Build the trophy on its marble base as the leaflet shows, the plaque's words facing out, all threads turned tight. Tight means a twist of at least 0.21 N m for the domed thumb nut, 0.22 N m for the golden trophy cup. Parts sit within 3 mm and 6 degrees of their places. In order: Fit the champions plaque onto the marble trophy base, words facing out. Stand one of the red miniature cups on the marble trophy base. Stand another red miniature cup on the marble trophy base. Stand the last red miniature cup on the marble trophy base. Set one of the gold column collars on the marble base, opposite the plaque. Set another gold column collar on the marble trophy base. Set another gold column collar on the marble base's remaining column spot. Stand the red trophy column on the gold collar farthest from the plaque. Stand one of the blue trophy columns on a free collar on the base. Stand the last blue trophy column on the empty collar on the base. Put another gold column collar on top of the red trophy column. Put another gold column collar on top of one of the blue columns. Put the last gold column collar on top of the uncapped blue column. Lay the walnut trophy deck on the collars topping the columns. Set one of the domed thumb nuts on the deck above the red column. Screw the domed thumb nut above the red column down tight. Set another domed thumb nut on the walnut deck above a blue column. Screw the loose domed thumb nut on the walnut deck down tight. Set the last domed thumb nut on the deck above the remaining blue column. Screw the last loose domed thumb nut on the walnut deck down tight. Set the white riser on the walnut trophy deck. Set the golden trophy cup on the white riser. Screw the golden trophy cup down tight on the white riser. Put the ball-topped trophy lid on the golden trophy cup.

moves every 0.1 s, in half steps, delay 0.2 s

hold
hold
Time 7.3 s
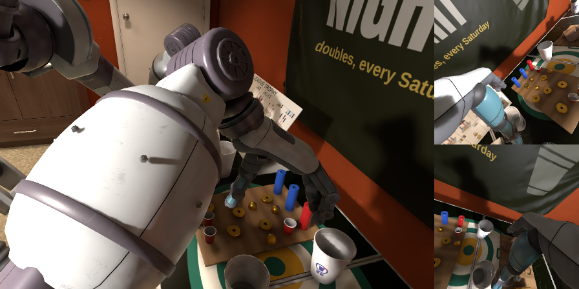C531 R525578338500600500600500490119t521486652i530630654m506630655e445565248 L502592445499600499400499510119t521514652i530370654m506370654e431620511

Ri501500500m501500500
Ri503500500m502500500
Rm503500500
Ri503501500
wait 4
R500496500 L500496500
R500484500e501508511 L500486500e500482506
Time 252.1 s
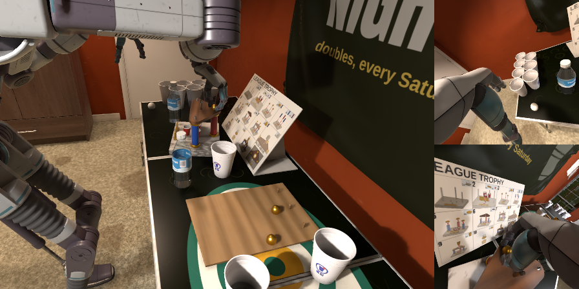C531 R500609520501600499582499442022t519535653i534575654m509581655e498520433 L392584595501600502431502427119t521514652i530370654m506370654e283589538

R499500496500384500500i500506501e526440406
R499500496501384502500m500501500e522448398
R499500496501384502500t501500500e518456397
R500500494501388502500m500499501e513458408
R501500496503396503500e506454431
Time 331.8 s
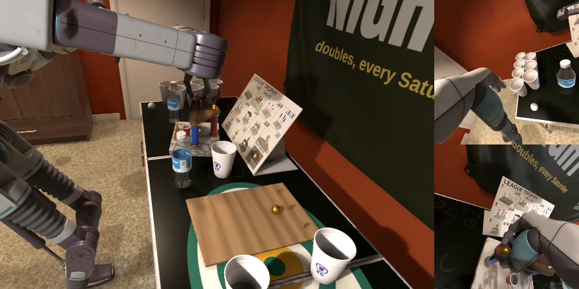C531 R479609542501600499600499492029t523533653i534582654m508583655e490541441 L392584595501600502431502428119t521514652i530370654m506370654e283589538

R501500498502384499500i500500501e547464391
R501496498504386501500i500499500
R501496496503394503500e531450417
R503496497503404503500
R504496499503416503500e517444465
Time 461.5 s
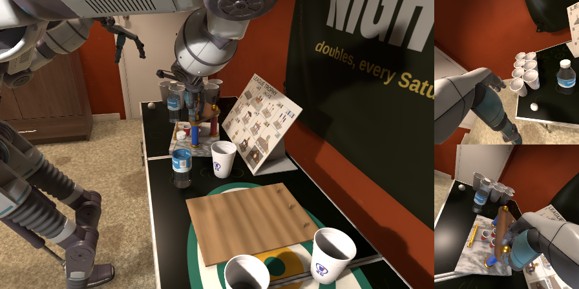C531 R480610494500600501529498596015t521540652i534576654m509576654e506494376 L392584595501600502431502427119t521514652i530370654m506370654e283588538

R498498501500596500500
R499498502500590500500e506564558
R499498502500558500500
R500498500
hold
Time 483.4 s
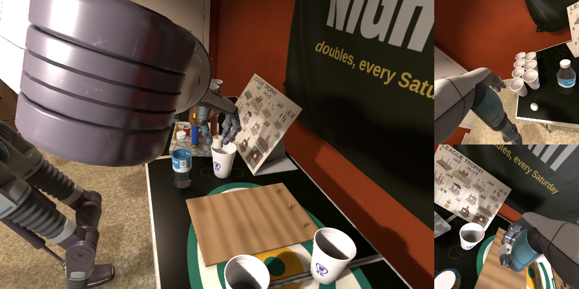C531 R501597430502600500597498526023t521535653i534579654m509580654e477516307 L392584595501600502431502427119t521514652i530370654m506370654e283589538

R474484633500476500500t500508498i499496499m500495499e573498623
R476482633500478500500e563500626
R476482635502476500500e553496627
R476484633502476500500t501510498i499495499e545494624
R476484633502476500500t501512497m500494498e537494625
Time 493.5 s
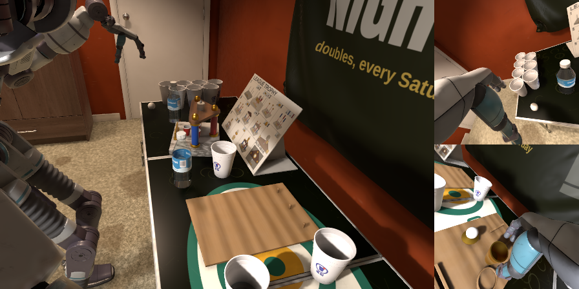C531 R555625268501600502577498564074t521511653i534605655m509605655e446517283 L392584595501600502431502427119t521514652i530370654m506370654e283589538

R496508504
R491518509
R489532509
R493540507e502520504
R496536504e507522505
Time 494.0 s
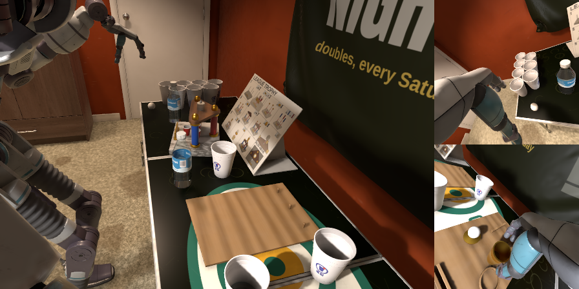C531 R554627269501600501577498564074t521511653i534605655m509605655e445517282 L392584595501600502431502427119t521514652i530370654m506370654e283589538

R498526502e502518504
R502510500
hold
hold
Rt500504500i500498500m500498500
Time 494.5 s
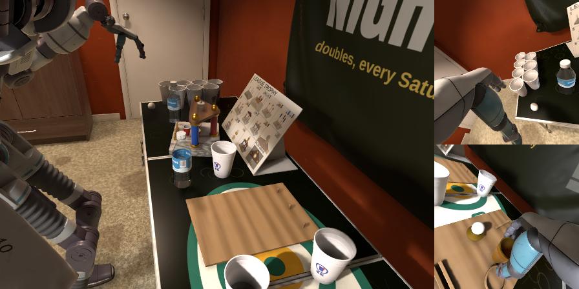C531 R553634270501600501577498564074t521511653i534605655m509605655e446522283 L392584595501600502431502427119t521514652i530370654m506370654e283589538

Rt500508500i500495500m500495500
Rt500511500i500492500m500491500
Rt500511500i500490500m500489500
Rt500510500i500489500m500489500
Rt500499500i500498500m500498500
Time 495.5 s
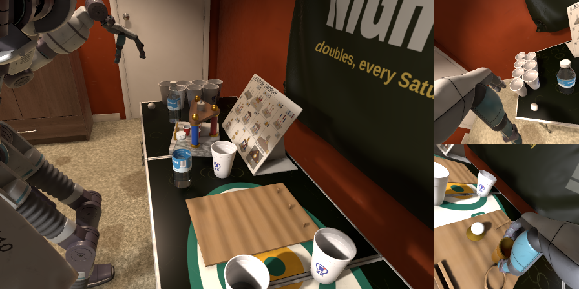C531 R553634270501600501577498564049t522524653i533594654m509594654e447522283 L392584595501600502431502427119t521514652i530370654m506370654e283589538

hold
Rt501516498
Rt501517497
hold
R498498500
R498484500
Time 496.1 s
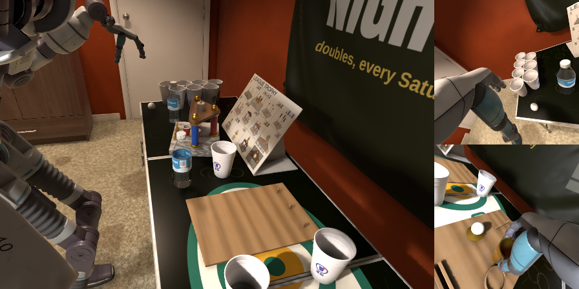C531 R553634270501600501577498564047t521524653i533592654m508592654e447522283 L392584595501600502431502427119t521514652i530370654m506370654e283589538

R498466504
R494442521500498500500
R488426541500496500500
R480426575500492500500
R472438601500490500500
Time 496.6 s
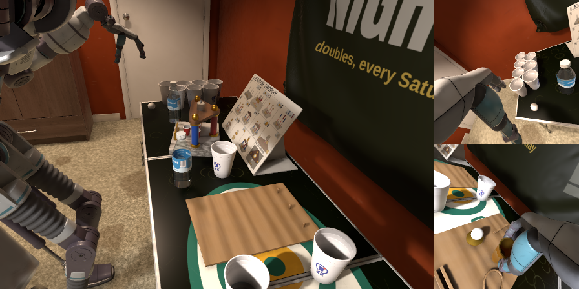C531 R552626272501600501576498565047t521524653i533592654m508592654e442518281 L392584594501600502431502427119t521514652i530370654m506370654e283589538

R468450620502488500500
R467454626502486502500t500517497i500492499
R465456628502486502500
R465458628502486502500
R463458629502486500500
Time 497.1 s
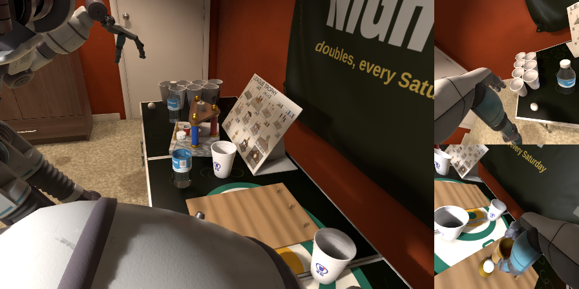C531 R545611301501600500569499572047t521525653i534592654m508592654e427512274 L392584595501600502431502427119t521514652i530370654m506370654e283589538

R465458628502486500500
R465456628502486502500
R467456628502486502500
R465458628502486502500
R465458628502486502500
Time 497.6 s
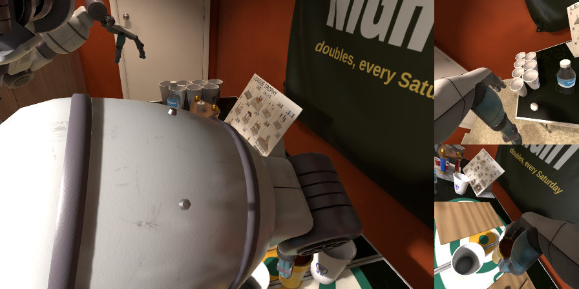C531 R535599334501600500560499580047t521525653i534592654m508592654e422510272 L392584595501600502431502427119t521514652i530370654m506370654e283589538

R465458628502486502500
R465456626502486500500
R465456626502486500500
R465456626502486500500
R467460628500486502500e563502524
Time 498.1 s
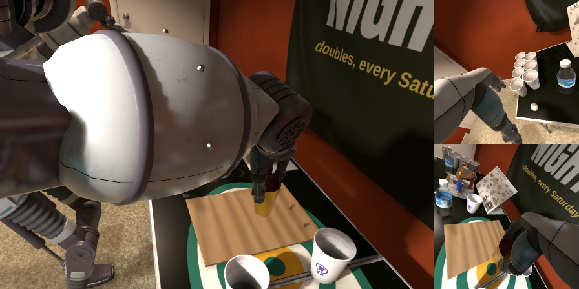C531 R526588367501600501550499587047t521525653i534592654m508592654e428511274 L392584595501600502431502427119t521514652i530370654m506370654e283589538

R465464628500486502500e569496529
R466472632502486500500
R464482632502486500500
R464488632502486500500
R464492632500486500500
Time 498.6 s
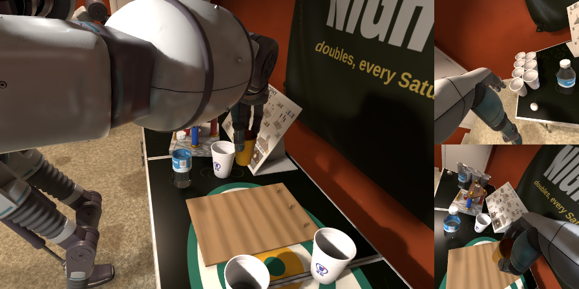C531 R516579401501600501539499592046t521525653i534592654m508592654e444511281 L392584595501600502431502427119t521514652i530370654m506370654e283589538

R464492634500486500500e598502574
R464490636502486500500e597496580
R464490634502486500500e596496591
R462492633502486500500e593500599
R462492633502486500500e587502604
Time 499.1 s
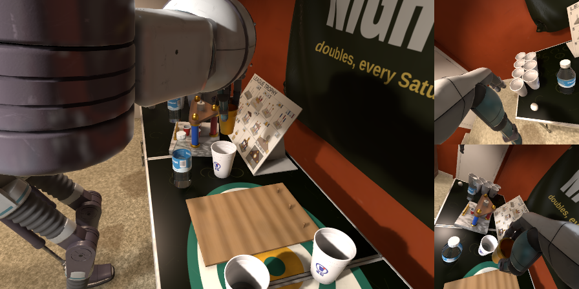C531 R507577436500600501527499596046t521525653i534592654m508592654e469511299 L392584595501600502431502427119t521514652i530370654m506370654e283589538

R464492634502486500500e582504612
R464492634502486500500e577502621
R464492634502488500500e569500625
R464492632500488500500t500517497m501492499e562500630
R464490632502486500500e552500635
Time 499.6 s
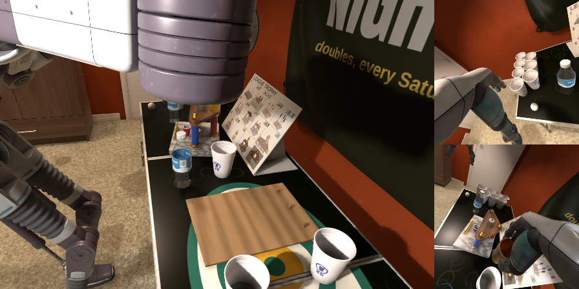C531 R497575472500600501514499599046t521525653i534592654m508592654e492511328 L392584595501600502431502427119t521514652i530370654m506370654e283589538

R462492633502486500500e544500636
R463494631502486500500e534500635
R468500616502488500500e524504618
R476506593502490498500
R486514556
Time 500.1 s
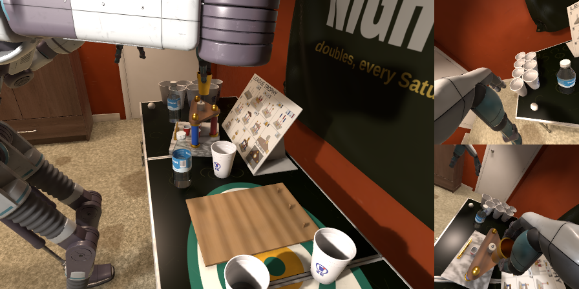C531 R487573507499600501502499600047t520525653i534592655m509593655e505511364 L392584595501600502431502427119t521514652i530370654m506370654e283589538

R495510527502498500500
R499508506
hold
hold
Rt502516497i498492498m500491497
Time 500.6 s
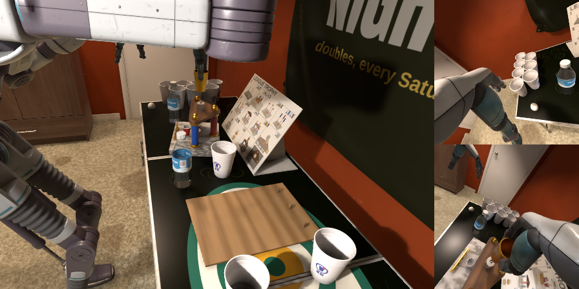C531 R484576518499600501499499600047t520525653i534592655m509593655e507513379 L392584594501600502431502427119t521514652i530370654m506370654e283589538

R500504500
R502516498
R504530498
R504538498
R502536500e498514502
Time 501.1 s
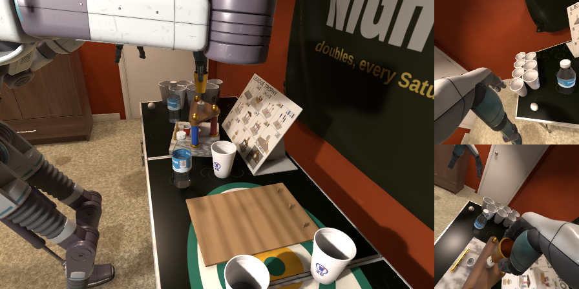C531 R484578517500600501499499600047t521524653i533591654m509592654e507514379 L392584595501600502431502427119t521514652i530370654m506370654e283589538

R500528500
R500518500
R500514500
R502506502
R502504504
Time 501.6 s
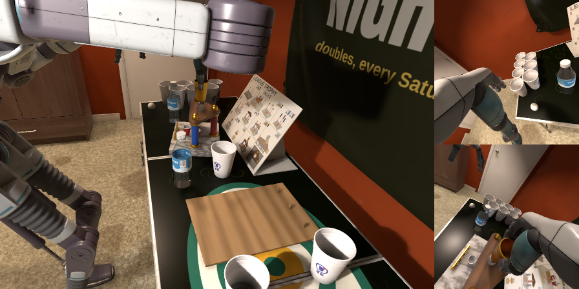C531 R485586517499600501499499600047t521524653i533591654m509592654e507518379 L392584595501600502431502427119t521514652i530370654m506370654e283589538

R500506502
R498506500
R498506498
R500506500
R500506500
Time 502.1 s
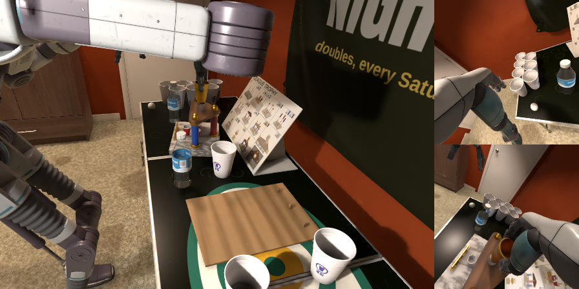C531 R485588518500600501499499600047t521524653i533591654m509592654e507520379 L392584595501600502431502427119t521514652i530370654m506370654e283589538

R500504500
hold
hold
R500502500500528500500e498524498
R498502500500558500500
R498500500500572500500
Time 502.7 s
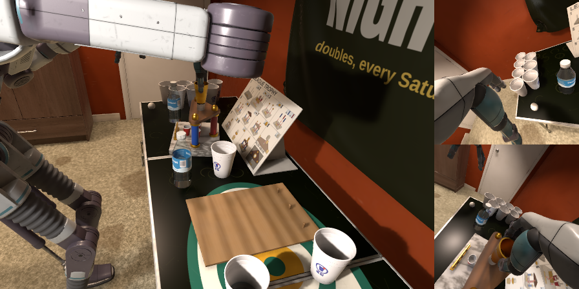C531 R485588518500600501499499600047t522525653i534592654m509592654e507520379 L392584595501600502431502427119t521514652i530370654m506370654e283589538

R498500502500580498500
R498500502500588498500
R498500502500598498500e494534577
R498500502500606498500
R498500502500610498500e484534616
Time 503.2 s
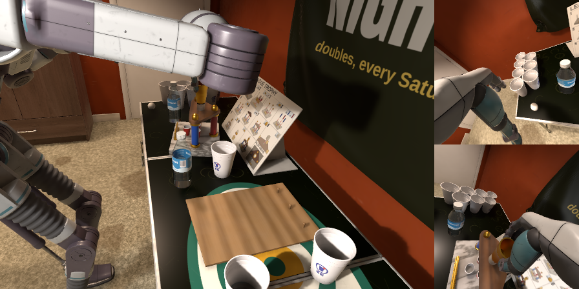C531 R484589518500600501559499581047t521525653i534592654m510592654e506530385 L392584595501600502431502427119t521514652i530370654m506370654e283589538

R500500504498612498500
R500500502498606498500e474518619
R498500502496592498500e487450606
R498500502496582498500e496386597
R500500502496586498500e492368595
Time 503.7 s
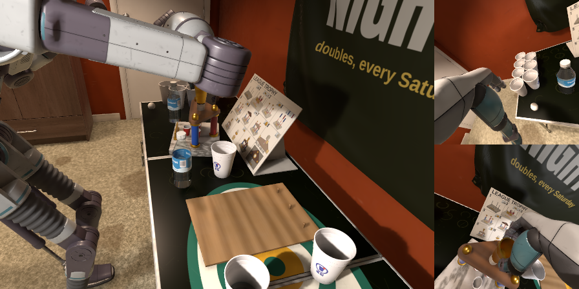C531 R485589518500600502600500498047t521524653i533592654m510592654e501539412 L392584595501600502431502427119t521514652i530370654m506370654e283589538

R500500502498598500500e482384592
R500500502498582500500e479424571
R500500500498542500500
R500500500498512500500
hold
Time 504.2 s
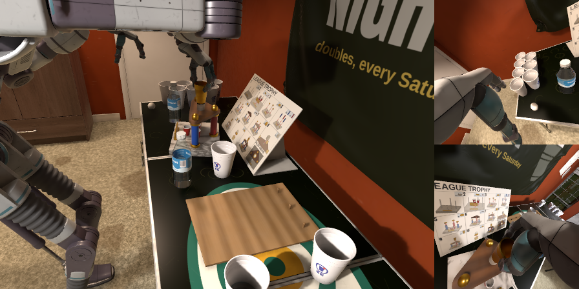C531 R485589518502600500570499428047t520525653i533592654m510592654e498513433 L392584595501600502431502427119t521514652i530370654m506370654e283589538

hold
R500500500498504500500t501508499i500496500m500496499e498492504
R500500500498506500500t499500500i500499500m500499500e498492504
R500500500500502500500t500499500i500501500m500501500e498494504
R500502500500488500500e503498494
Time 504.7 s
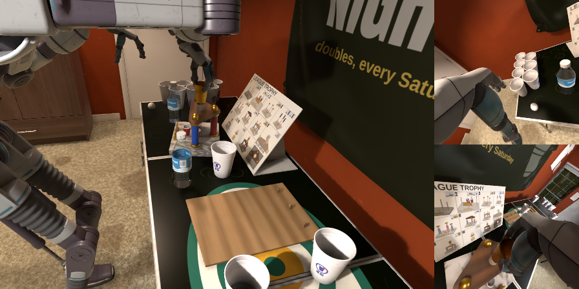C531 R485589518501600499565498424047t521525653i534592654m510592654e497512435 L392584595501600502431502427119t521514652i530370654m506370654e283589538

R498500500500448500500t500499500i500501500m500501500
R498500498500410500500t500499500i500501500m500501500
R498496498500390500500t500495500i500505500m500505500e525442429
R498500496500384500500t501494500i500506500m500506500e527458411
R500498496502384500500t501495500i500504500m500504500
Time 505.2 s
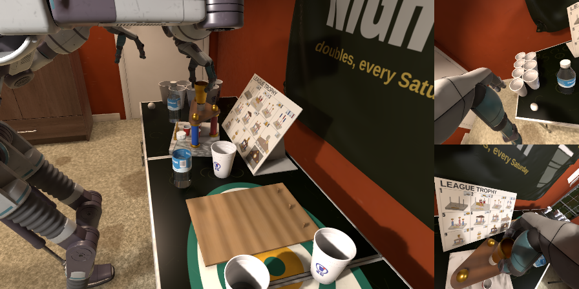C531 R485589519501600499586498449051t520522653i534594654m509595654e499508431 L392584595501600502431502427119t521514652i530370654m506370654e283589538

R500500496502384502500t501498500m500501500e526474381
R502500496502384502500e520472379
R500498496502386502500e514474382
R502498498502394502500e507476397
R502498498502402504500e500468424
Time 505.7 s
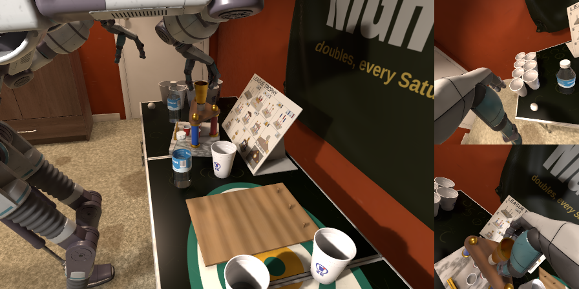C531 R484589518502600499587499549061t521517653i534599654m510600654e506498405 L392584595501600502431502428119t521514652i530370654m506370654e283589538

R502498500502418504500
R502500500502438504500e496462476
R502498502502454504500
R502498500502460504500e491456507
R502498500502460502500
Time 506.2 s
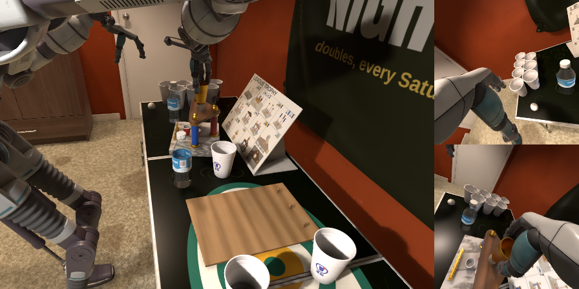C531 R484589517501600500525499597061t521517653i534599654m510599654e506489390 L392584594501600502431502427119t521514652i530370654m506370654e283589538

R504498500500462502500
R502500502500474502500
hold
hold
hold
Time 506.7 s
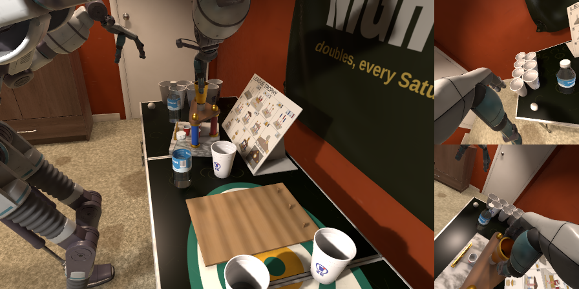C531 R485588518500600501491499600061t521517653i534599654m510599654e504480392 L392584595501600502431502427119t521514652i530370654m506370654e283589538

R502500500500498500500t500502500i500499500m500499500e500500500
R502500500500494500500t500506500i500495500m500495500
R502500500500498500500t500509500i500492500m500492500
R500502498500504500500t500510500i500490500m500489500e497488506
Rt500503500i500499500m499499500e495484511
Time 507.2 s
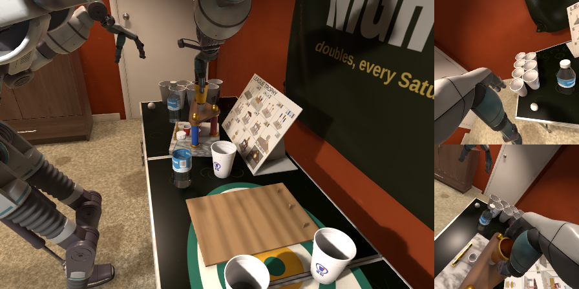C531 R485588518500600502489498599058t521519653i534597654m509598654e504480392 L392584595501600502431502427119t521514652i530370654m506370654e283589538

R498500500500504500500t501508499i499497500m499497499
R500500498498516500500t502514497i499494499m499495497e501504494
R498502498498530500500t502516497m500493498e508530483
R498500500500538500500t502517497i499490499m500491498e513556474
R498500500502540500500e515574472
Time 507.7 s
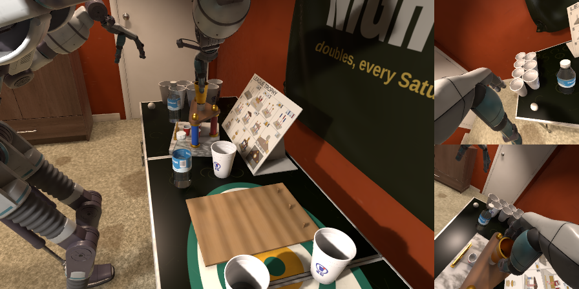C531 R485589517500600501495499600048t521525653i534593655m509593654e503479393 L392584595501600502431502427119t521514652i530370654m506370654e283589538

R500500502502540500500m500490498e514582476
R500500502500544500500e511580487
R498500500500562500500i499491498m500491498
R498500502500580498500
R498500502500594498500e499536568
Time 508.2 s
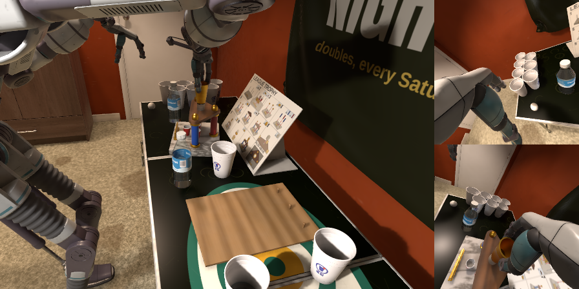C531 R485589518500600501530499595046t521525653i534592655m509592654e507496387 L392584594501600502431502427119t521514652i530370654m506370654e283589538

R498500504500606498500
R500500504498612498500e488530616
R500500504498616498500e481526625
R500500504498616498500e475520625
R500500504498616498500e468498622
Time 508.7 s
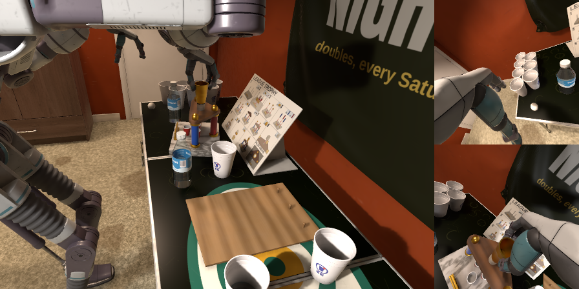C531 R485589518500600501592500539046t521525653i534592654m509592654e506508404 L392584594501600502431502427119t521514652i530370654m506370654e283589538

R502500504496616498500e466488614
R502500504496616498500e466512596
R502500502496594498500t502509499i499496500m500496499e475524565
R502500502496554498500t501500500i500501500m500499500
Rt501499500m500501500e494498517
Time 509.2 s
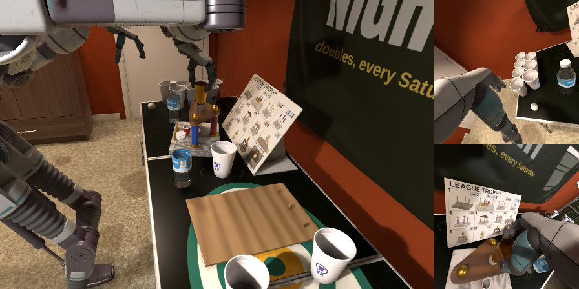C531 R485589518501600501580500440046t520525653i534591654m509592654e499510431 L392584595501600502431502427119t521514652i530370654m506370654e283589538

R502500500500500500500t501499500i500501500
R500500500500468500500t501500500i500501500m500501500e507490485
R500500500500426500500t501499500i500502500m500501500
R500500498500396500500t500495500i500505500m500505500e522448439
R498498496500386500500t500493500i500505500m500506500
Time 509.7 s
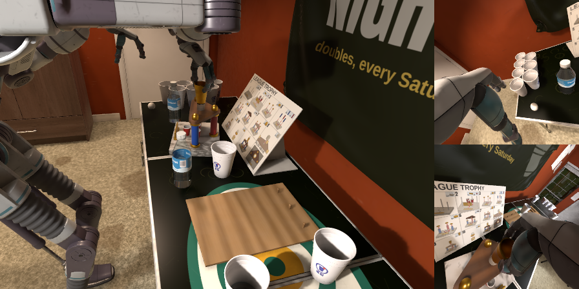C531 R485589518501600499570499429050t520522653i534593654m509594655e498511434 L392584595501600502431502427119t521514652i530370654m506370654e283589538

R498496496500384500500t500495500
R498500496502384500500t501498500m500501500
R500500496502384502500t501501500
R500500496502384502500e517476378
R502498496502388502500
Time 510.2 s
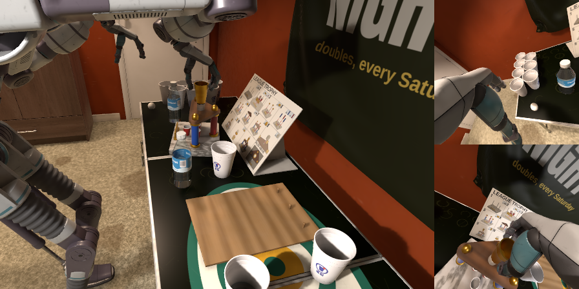C531 R485589518502600499598498519062t521516653i534598654m509600655e504500414 L392584595501600502431502427119t521514652i530370654m506370654e283589538

R502496498502398502500e504470407
R502498498502408504500e498460438
R502498500502428504500
R502500502502446504500
R502500500502456504500e492456501
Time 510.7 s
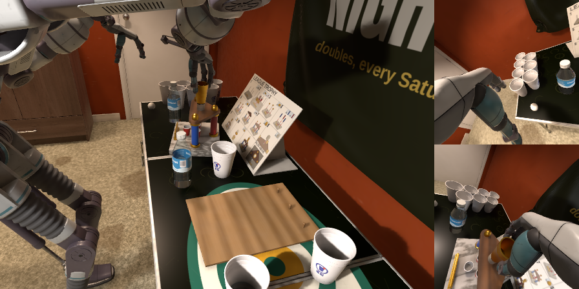C531 R485589517502600500540500591060t521517653i534598654m509599655e506492391 L392583594501600502431502427119t521514652i530370654m506370654e283589538

R502498500502460502500
R502498500500460502500
R500498502500468502500
R502498504502484502500e497490508
hold
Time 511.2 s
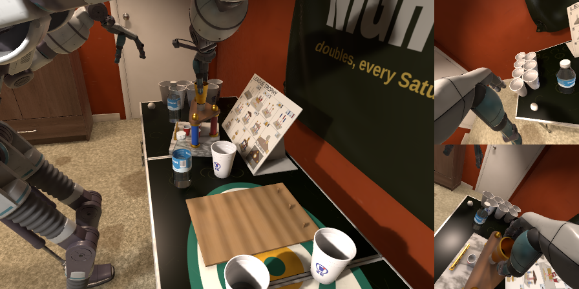C531 R485589517501600501498499600060t521517653i534598654m509599655e504481392 L392584594501600502431502427119t521514652i530370654m506370654e283589538

R502498500
hold
R500500500500498500500t500503500i500497500m500497500
R500500498500494500500t500507500i500493500m500493500
R500500498t500510500i500490500m500490500
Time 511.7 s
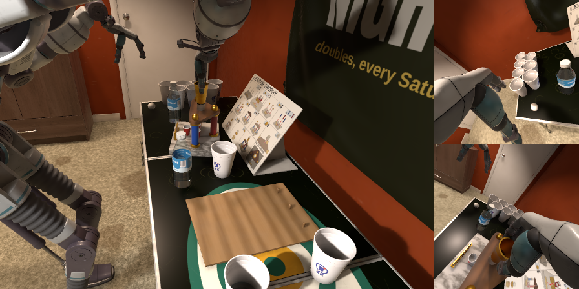C531 R485589518500600502491498600060t521517653i534598654m509599655e504479393 L392584595501600502431502427119t521514652i530370654m506370654e283589538

R500500498500502500500t500502500i500499500m500499500
R498502498498506500500t500505499i499498500m500498499
Rt501511498i499495499m500496498
R500502498500508500500t501515498i499492499m500492498
R500502498500522500500t502514498e503512492
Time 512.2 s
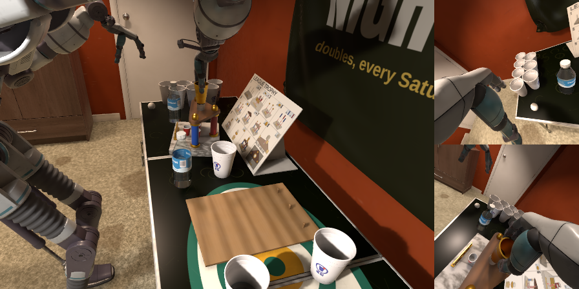C531 R485589517500600502490498600050t521523653i534594655m509594655e504479393 L392584595501600502431502427119t521514652i530370654m506370654e283589538

R498500500500534500500t502516498i499490499m500490498e510542481
R498500500500540500500e515568472
R500502500500540500500t502516497m500490498e515582472
R500502500500540500500e514588476
R498502500500552500500
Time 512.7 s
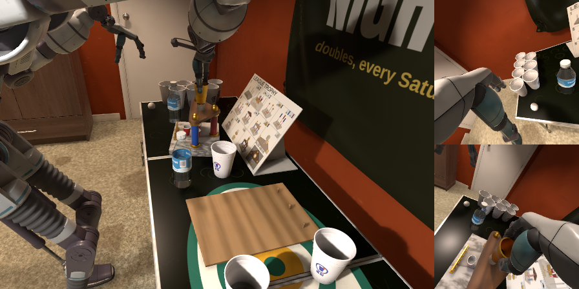C531 R485589517500600501512499599047t521525653i534593655m509593654e505486389 L392584595501600502431502427119t521514652i530370654m506370654e283589538

R498502500500572500500
R498502500500586498500
R498502502500600498500e497536583
R498502502498610498500
R500502502498616498500e484532620
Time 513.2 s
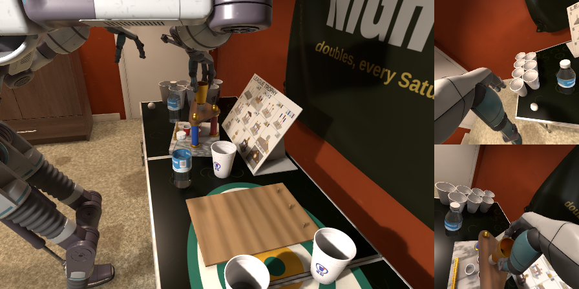C531 R484589518500600502562499578047t522525653i534593655m509593654e507504391 L392584595501600502431502427119t521514652i530370654m506370654e283589538

R500502502498616498500e477522627
R500502502496616498500e473512624
R500502502496616500500e466488620
R500502502496616500500e466500602
R500500502496608498500t500513498i499494499m500495499e470516580
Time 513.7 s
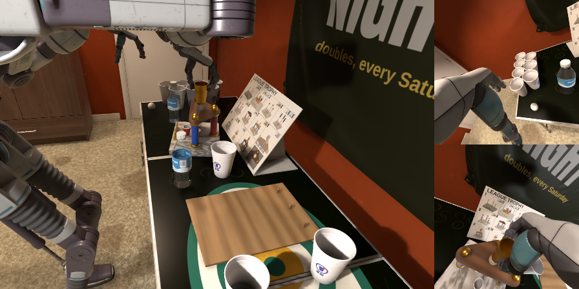C531 R485589518501600502599500488047t523524653i534592655m509592654e503511418 L392584595501600502431502427119t521514652i530370654m506370654e283589538

R500500500496574500500t500505500i500498500m500498500e481514550
R500500500496534500500t501500500i500501500m500501500
R500500498498506500500t501499500
R500502498498488500500i500501500
R500502500500448500500t501500500i500501500m500501500
